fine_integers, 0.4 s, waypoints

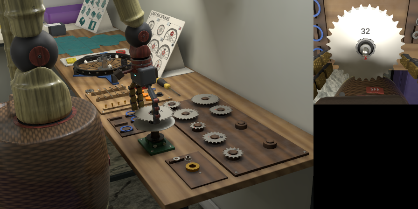R 355 48 918, 3 1 -100, 14 -99 0, 130. Camera -1 -1190 1487, 28 88 -38, 94 -32 -6
35507,4789,91750,-31297,-2171,-524,12955

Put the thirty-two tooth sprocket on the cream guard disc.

35454,4786,90692,-31290,-2205,-526,12209
